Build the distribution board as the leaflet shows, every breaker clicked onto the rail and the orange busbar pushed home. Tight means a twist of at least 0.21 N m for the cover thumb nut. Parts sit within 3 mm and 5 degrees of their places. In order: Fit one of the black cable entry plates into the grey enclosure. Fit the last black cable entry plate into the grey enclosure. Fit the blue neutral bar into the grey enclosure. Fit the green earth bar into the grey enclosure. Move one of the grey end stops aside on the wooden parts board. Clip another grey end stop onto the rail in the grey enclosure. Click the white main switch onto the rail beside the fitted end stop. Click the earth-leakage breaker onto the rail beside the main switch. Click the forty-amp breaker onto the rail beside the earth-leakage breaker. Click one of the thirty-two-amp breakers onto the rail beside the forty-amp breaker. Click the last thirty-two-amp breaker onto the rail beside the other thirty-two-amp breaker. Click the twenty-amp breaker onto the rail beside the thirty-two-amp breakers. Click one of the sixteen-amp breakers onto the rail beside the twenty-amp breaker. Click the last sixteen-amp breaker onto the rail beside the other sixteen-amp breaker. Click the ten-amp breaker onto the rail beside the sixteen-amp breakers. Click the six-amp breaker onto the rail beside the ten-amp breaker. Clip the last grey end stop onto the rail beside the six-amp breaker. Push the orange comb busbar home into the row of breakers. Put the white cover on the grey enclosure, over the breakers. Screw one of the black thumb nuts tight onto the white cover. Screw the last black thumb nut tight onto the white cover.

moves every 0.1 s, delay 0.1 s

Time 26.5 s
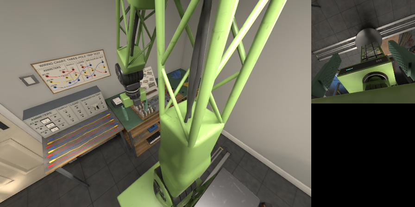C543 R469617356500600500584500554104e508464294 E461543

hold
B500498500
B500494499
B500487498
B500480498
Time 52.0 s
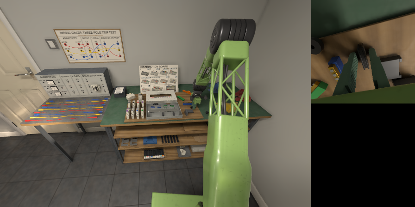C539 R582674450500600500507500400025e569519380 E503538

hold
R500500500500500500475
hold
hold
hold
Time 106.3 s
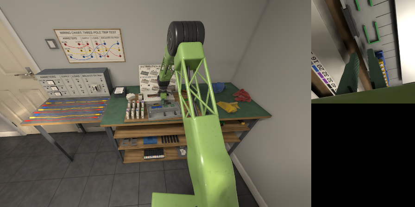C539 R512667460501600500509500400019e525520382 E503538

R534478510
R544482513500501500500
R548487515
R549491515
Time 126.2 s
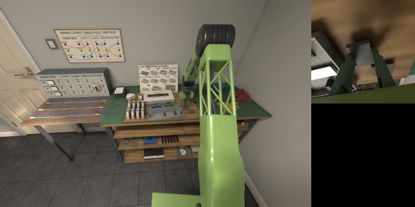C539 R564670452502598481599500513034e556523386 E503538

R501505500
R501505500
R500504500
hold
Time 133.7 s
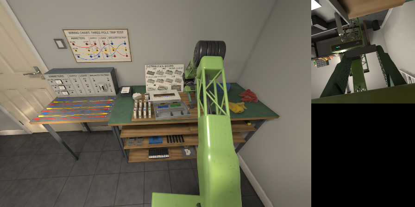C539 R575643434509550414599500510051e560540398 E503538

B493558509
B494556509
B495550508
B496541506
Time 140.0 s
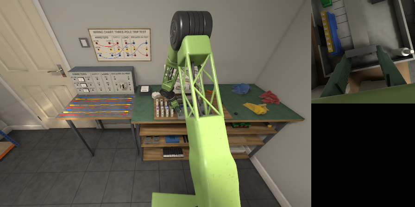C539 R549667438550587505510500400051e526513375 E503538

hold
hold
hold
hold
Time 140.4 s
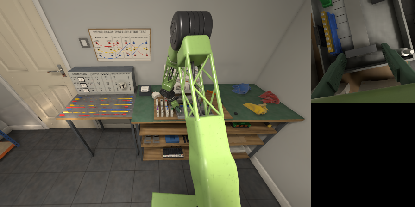C539 R549667438550587505510500400076e526513375 E503538

hold
R500497500
R500489500
R499480501500501500500
R495471505500503501500
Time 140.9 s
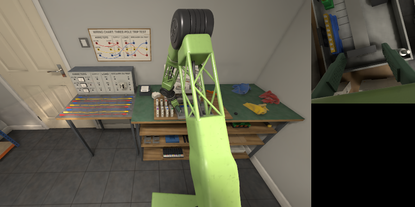C539 R549664438550587505509500400076e527512374 E503538

R489469513500506502500
R480471523501511503500
R473478531502515504500
R469484535502517504500
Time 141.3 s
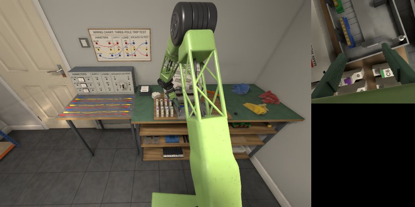C539 R542651445547588500497501400076e526508370 E503538

R468488537501517504500
R467492538501518504500
R466495538501518503500
R466498537501518502500
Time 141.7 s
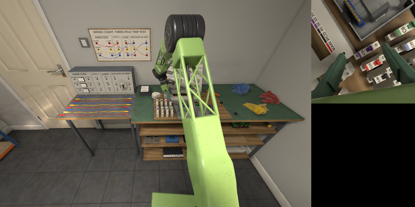C539 R528646461540591490470502405076e521516377 E503538

R467500538501519502500
R467502538500519502500
R467504538500519501500
R466507538499519501500
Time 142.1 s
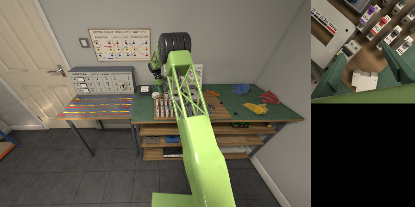C539 R513646477533592479445501417076e516531389 E503538

R468510537499518500500
R470514535499517500500
R474517529499514500500
R483520521499510499500
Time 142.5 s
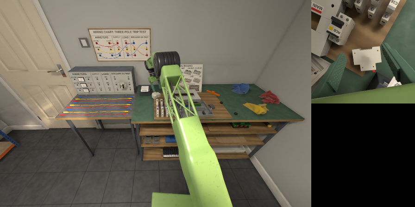C539 R499650493526592470425500434076e510553403 E503538

R490520513500506499500
R496515506500503500500
R499509501
R500506500
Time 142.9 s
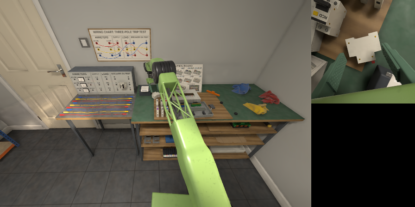C539 R495657498524591467420500440076e507568411 E503538

R500504500
hold
hold
hold
R500500500500500500518
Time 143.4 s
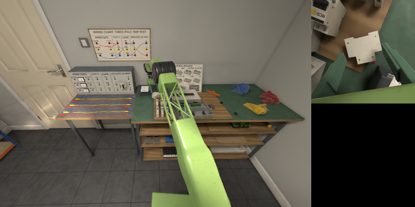C539 R495658498524591467420500440076e507568411 E503538

hold
hold
hold
R500504500
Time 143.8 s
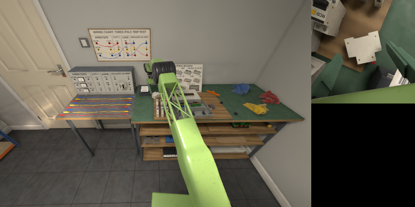C539 R495658498524591467420500440094e507568411 E503538

R500512500
R500519500
R500521499
R500518499
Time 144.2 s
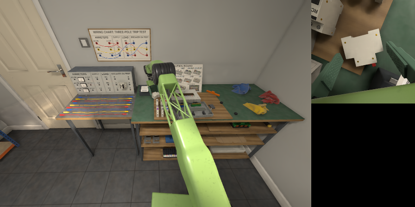C539 R495664498524591467420500440094e507570411 E503538

R500512500
R500507500
hold
hold
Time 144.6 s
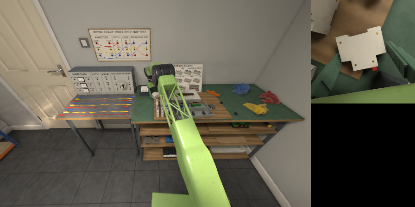C539 R495668497524591467420500440094e507572412 E503538

hold
R500500500500501500470
hold
hold
hold
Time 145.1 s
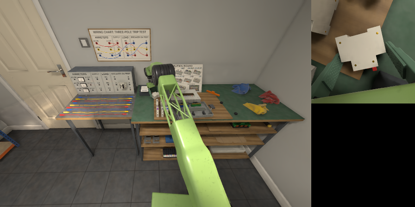C539 R495668497524591467419500441085e507572412 E503538

hold
hold
R500496500
R500488500500499500500
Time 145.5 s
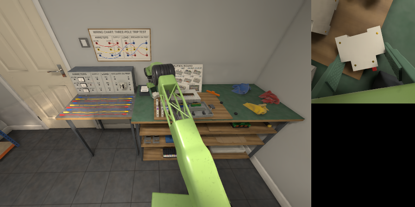C539 R495668497524591467419500441080e507572412 E503538

R501476499
R503462497500498502500
R508454493500497506500
R516454485500495512500
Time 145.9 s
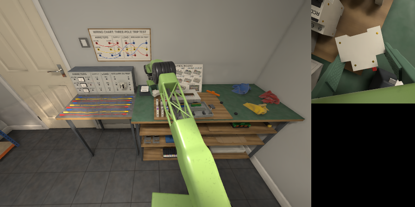C539 R496656496523592468421498439080e509562408 E503538

R522460479500493517500
R527468474501491521500
R530476472503489524500
R533481469504488526500
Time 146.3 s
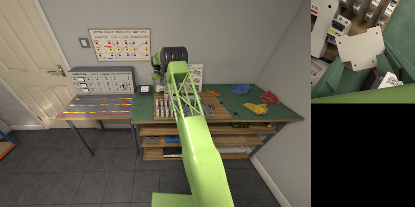C539 R506641487501596471432479430080e525538397 E503538

R534486468505488527500
R535491468506488526500
R535494468507489526500
R533497469508489525500
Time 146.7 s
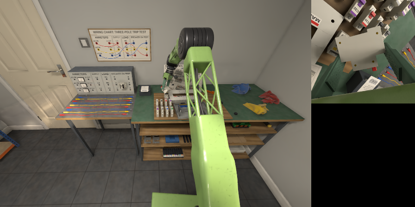C539 R521636473469592477457465417080e545522385 E503538

R533500470509489524500
R533502470510490524500
R534504470511491524500
R534506471511492523500
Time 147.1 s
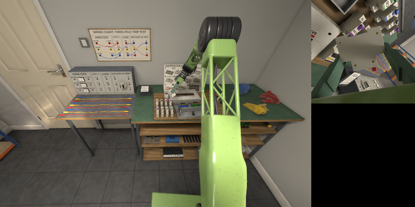C539 R533636462444581482481466408080e558517380 E503538

R534508470512492523500
R535512469514492523500
R535515470514493523500
R531519474512495520500
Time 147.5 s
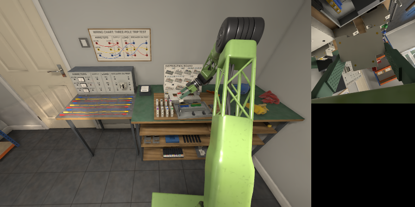C539 R547639448422561488502482402080e576518378 E503538

R526523479510496516500
R516522486507498510500
R508518493503499505500
R502512497501499502500
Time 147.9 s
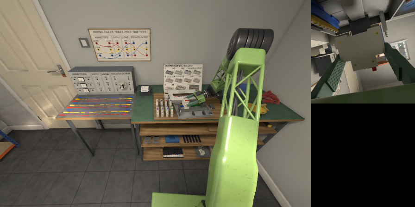C539 R558649439410542491509499400080e592529382 E503538

R501508500
R500504500
R500502500
R500501500
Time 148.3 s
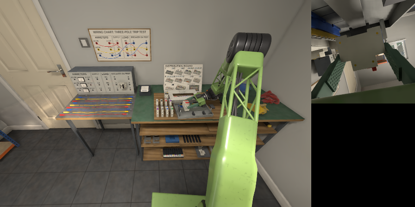C539 R559652439409541491510500401080e593530384 E503538

R500501500
hold
hold
R496503500
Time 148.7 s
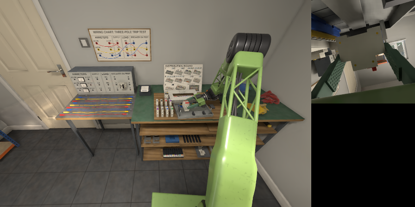C539 R559653439409541491510500401080e593531384 E503538

R492506499
R489508499
R489508498
R491507499
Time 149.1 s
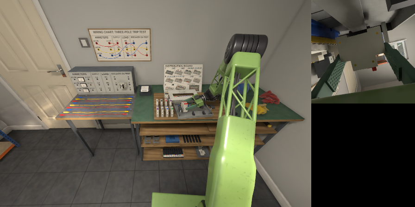C539 R555655438409541491510500401080e592532385 E503538

R495506499
R497506500
R498506500
R499506500
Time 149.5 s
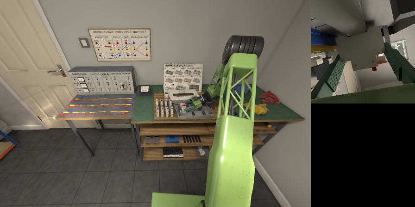C539 R553658438409541491510500401080e590533387 E503538

R501505500
R501506500
R501507500
hold
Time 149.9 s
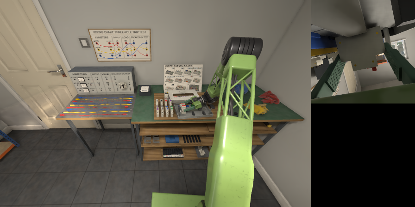C539 R553659438409540491510500401080e591535388 E503538

hold
R500504500
R500502500
R500500500
R501499500
hold
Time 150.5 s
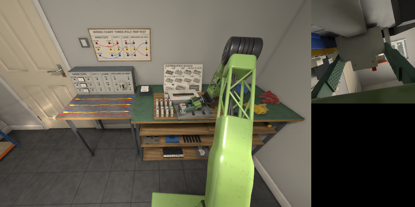C539 R552659438409540491510500401080e591534388 E503538

R501498500
hold
hold
R500499500500500500500
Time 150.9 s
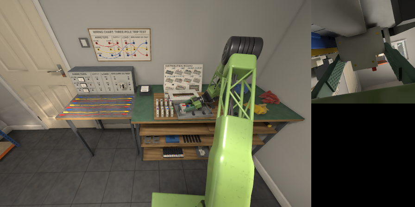C539 R552659438409541491510500401080e590534388 E503538

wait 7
R500500500500500500510
hold
hold
hold
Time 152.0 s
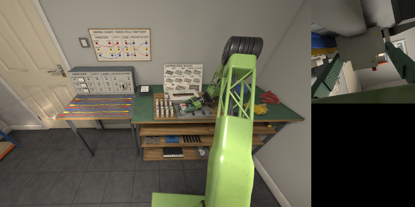C539 R552659438409541491510500401090e591534388 E503538

R500498500
R500491500
R500483500
R499475501
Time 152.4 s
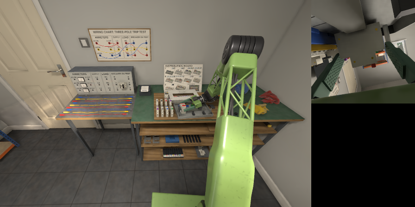C539 R552657438409541491510500401090e590533387 E503538

R497472504500500497500
R490475514500500490500
R483480525501501483500
R476487533501501478500
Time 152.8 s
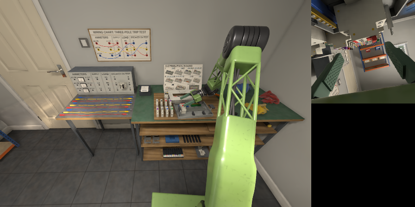C539 R550646442414550491510499400090e585524381 E503538

R475491537501501475500
R474495540501502473500
R475498541502502472500
R475500542503502471500
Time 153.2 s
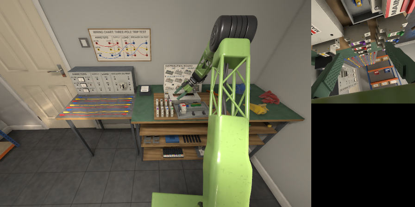C539 R539642459438578493507497400090e567516378 E503538

R475502542503502471500
R475504541503503471500
R477506541503503472500
R480509536503502476500
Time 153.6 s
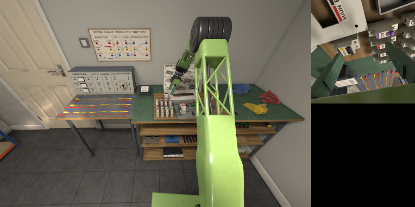C539 R529643476475597497503498400090e547517381 E503538

R485513528502502481500
R491515517501501487500
R495515509501500493500
R499512503
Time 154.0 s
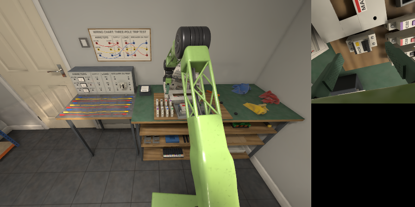C539 R523649487499600500501500400090e533526388 E503538

R500508500
hold
R500503500
hold
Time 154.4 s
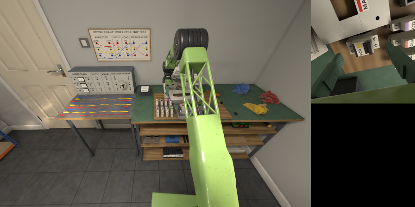C539 R523651487500600500501500400090e532527389 E503538

hold
hold
R500500500500500500469
hold
hold
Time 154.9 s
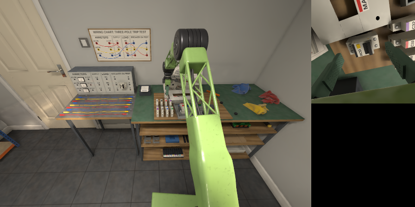C539 R523651487500600500501500400082e532527389 E503538

hold
hold
hold
R500502500
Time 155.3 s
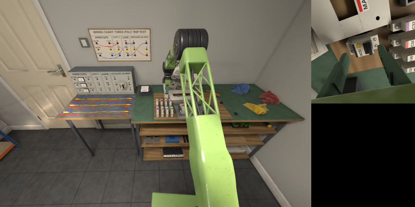C539 R523651487500600500501500400059e532527389 E503538

R500510500
R500517500
R500520500
R499517500500499500500
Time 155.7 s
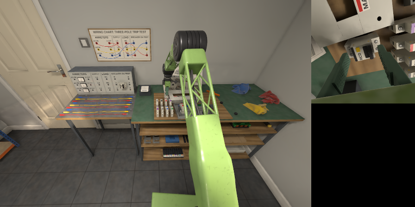C539 R523656487500600500501500400059e532529391 E503538

R499513501
R500508500
R501503500
R500501500
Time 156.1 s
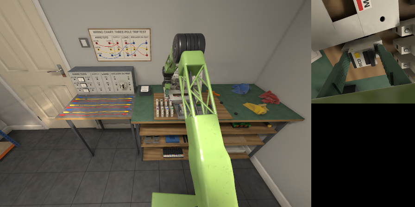C539 R523661487500600500502500400059e532532393 E503538

hold
hold
R500500500500500500470
hold
hold
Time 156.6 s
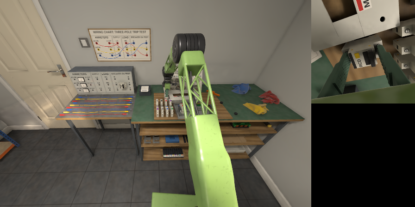C539 R523661487500600500502500400051e532532393 E503538

hold
hold
hold
R500498500
R500491500
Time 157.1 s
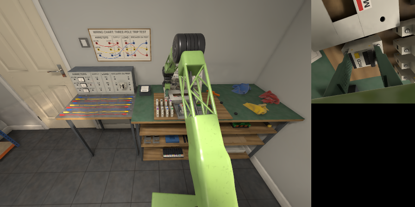C539 R523661487500600500502500400044e532532393 E503538

R500481500
R500472500
R502467498
R510466490
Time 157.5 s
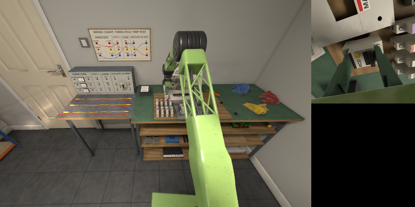C539 R523654487500600500502500400044e532529390 E503538

R519469481500499500500
R527474473500498500500
R532478468
R535481465500499500500
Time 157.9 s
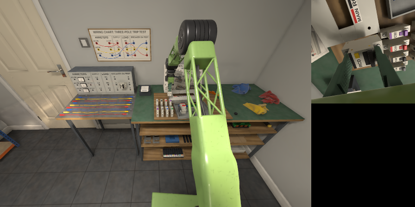C539 R530641480500600500503500400044e537518381 E503538

R535484464499498500500
R536488464499498500500
R536491464500498500500
R537495463500498500500
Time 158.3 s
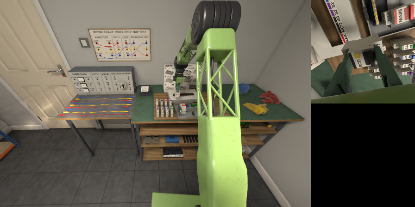C539 R545635464500600500505500400044e545506369 E503538

R537498463499498499500
R536505464499498499500
R533512466
R527521473500499500500
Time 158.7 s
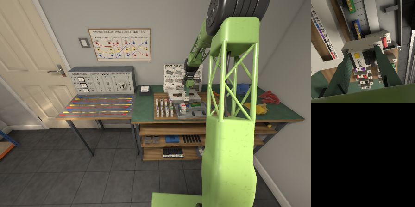C539 R561635448500600500509500400044e554499359 E503538

R519529482
R510530491
R503525497
R500518499
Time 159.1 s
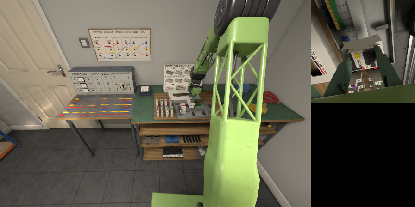C539 R570647440500600500509500400044e559501361 E503538

R500512500
R499506500
R499502500
R500500500
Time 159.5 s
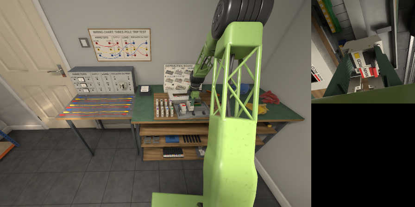C539 R570652440500600500509500400044e559502363 E503538

hold
hold
R499500500
R496503500
R492506499
